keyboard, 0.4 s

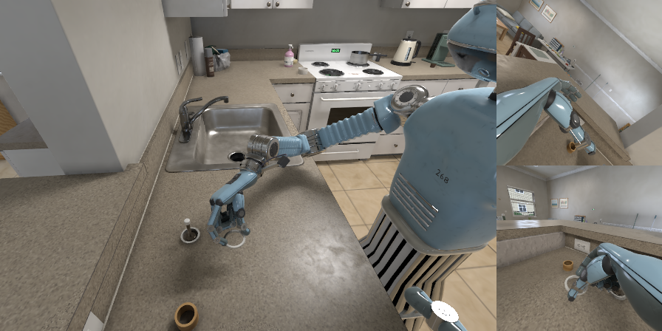R -37 462 333, 26 81 -53, -84 -8 -54, 22, tips 17 52 128, 17 113 128, 7 69 75, -9 63 64, -21 61 56. L 107 229 51, -56 16 81, 82 -5 58, 108, tips 16 -23 126, 25 -155 127, 7 -155 127, -11 -156 122, -28 -156 103. Camera 557, 0 60 80, 100 0 0

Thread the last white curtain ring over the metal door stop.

R> a60 r7 w32 k1 e15 l1 x3
